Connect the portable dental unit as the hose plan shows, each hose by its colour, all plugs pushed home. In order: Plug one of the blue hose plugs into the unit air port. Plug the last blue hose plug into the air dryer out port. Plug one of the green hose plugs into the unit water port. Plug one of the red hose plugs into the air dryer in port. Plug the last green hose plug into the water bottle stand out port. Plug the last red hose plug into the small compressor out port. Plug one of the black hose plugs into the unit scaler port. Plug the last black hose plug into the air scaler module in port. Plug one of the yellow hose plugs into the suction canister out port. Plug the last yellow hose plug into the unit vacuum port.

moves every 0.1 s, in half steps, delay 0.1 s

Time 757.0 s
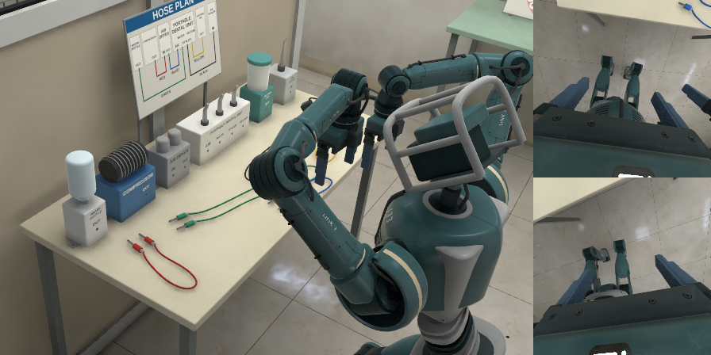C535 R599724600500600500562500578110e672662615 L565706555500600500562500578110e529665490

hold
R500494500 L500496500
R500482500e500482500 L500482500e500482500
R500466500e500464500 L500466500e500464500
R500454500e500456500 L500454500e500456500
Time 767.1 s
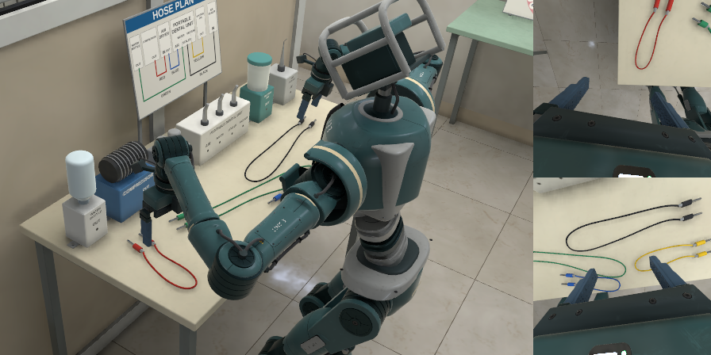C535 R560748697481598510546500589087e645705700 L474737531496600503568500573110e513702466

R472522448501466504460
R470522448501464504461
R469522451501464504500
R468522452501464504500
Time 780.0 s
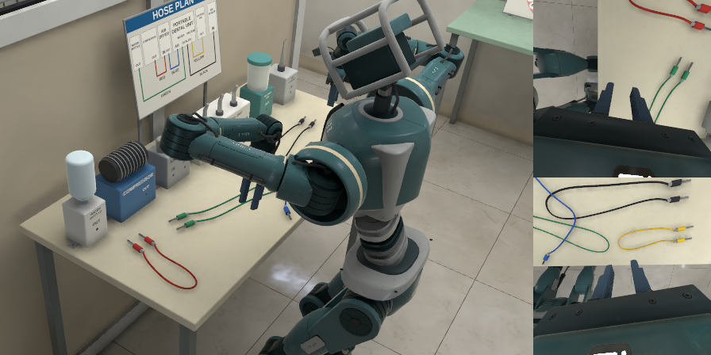C535 R580740700494600502534500594030e657694693 L520762593485597481423501563030e480686549

R500500500 L540518548498462501500
L540520548498464501500
L538520549497464502500
L540520548497462502500
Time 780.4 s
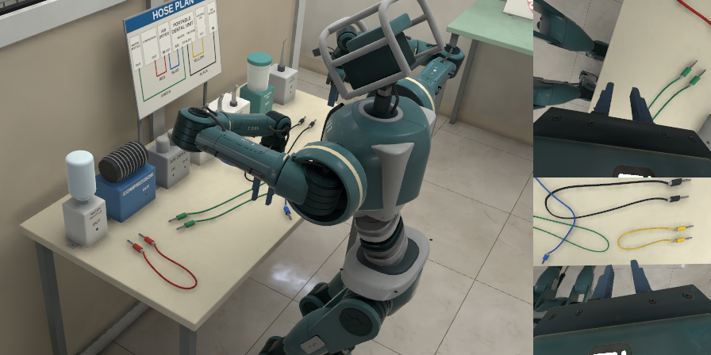C535 R580740700495600502534500594030e657694693 L529767603490596475408501538030e485690565

L540520548497462502500
L540520548496464501500
L540520548497464500500
L538520549497464500500
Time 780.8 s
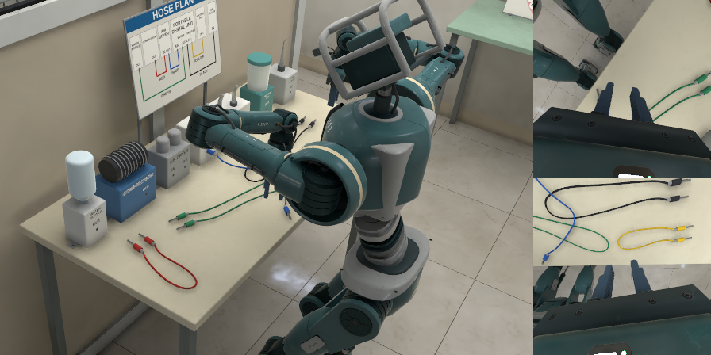C535 R580740700495600502534500594030e657694693 L538771614497595469401500510030e492696577

L536522546497464500500
L531526539497468500500
L526530528497474500500
L516526518498482501500
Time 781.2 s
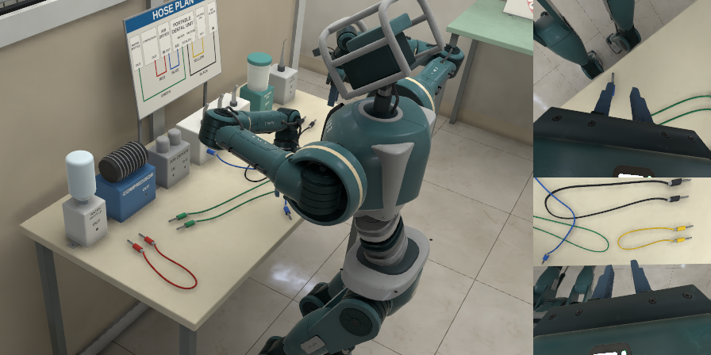C535 R580740701495600502534500594030e657694693 L546776624506594467401500483030e498702585

L507520510500490500500
L502512503
hold
hold
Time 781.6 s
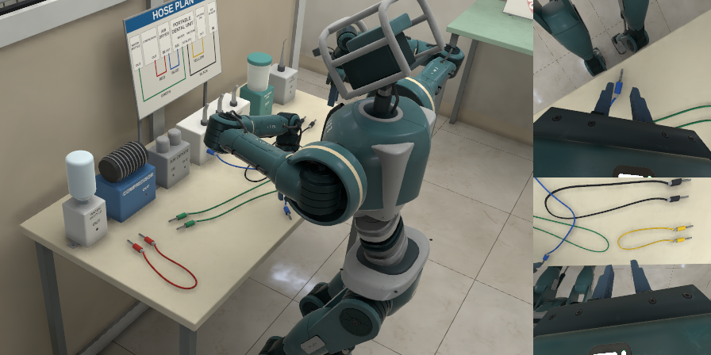C535 R580740700495600502534500594030e657694693 L548781627509594467403500474030e500705587

hold
L500508500
L503520500
L505534504
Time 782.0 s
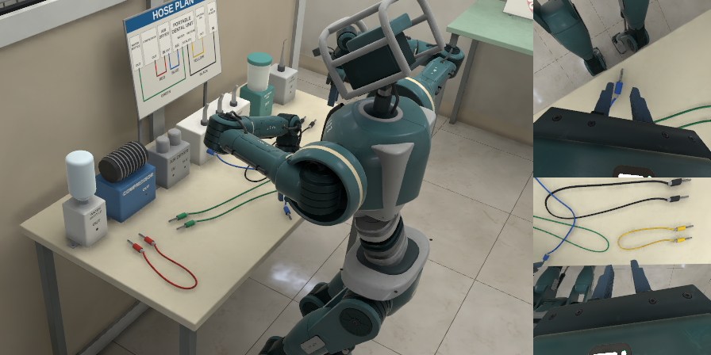C535 R580740700495600502534500594030e657694693 L548782627509594467403500475030e500706587

L505544504
L503542500
L503532500
L501520502
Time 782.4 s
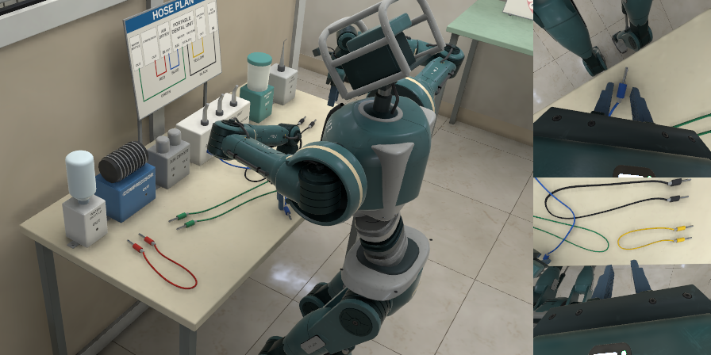C535 R580740701495600502534500594030e657694693 L549791627509594467403500475030e503711588

L500512500
hold
L500502500
hold
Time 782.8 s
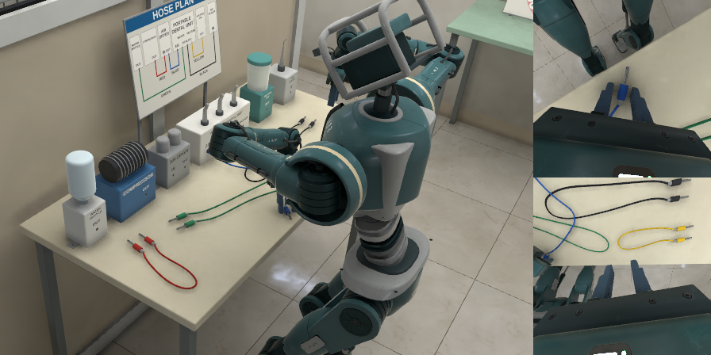C535 R580740700495600502534500594030e657694693 L549793627509594467403500475030e503712589

hold
L500500500500502500470
hold
hold
hold
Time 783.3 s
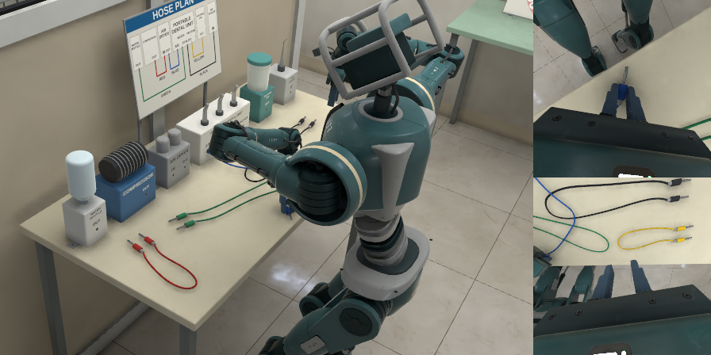C535 R580740701495600502534500594030e657694693 L549793627509594467403500475014e503713589

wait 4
L498498501
L498488501
L497478500
L494468502500508500500
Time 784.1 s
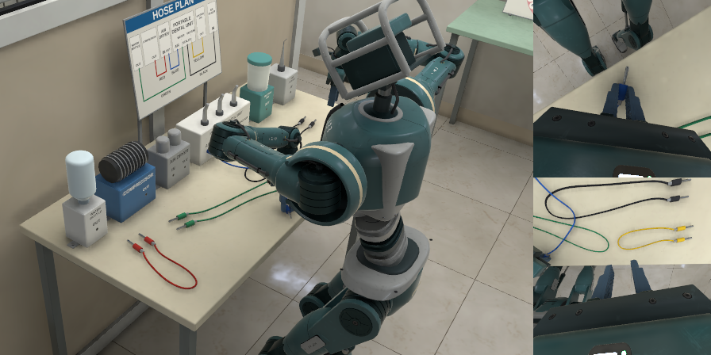C535 R580740701495600502534500594030e657694693 L549791627509594467403500475014e503712589

L489462505500516500500
L483464507500524500500
L476470508500530500500
L471474511500534500500
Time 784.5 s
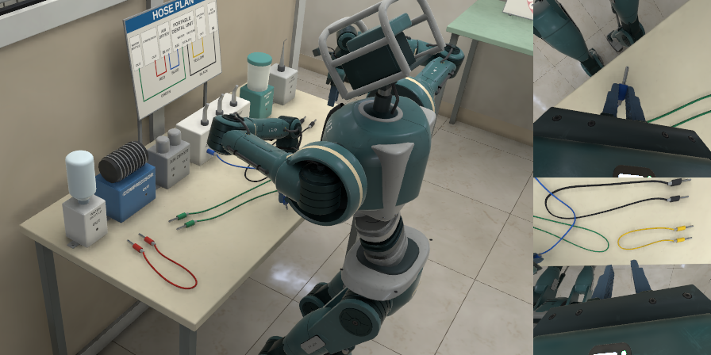C535 R580740701495600502534500594030e657694693 L546784628504594466401500489014e502707589

L469480512498536501500
L467482512498538501500
L467484512500538500500
L468484513500538500500
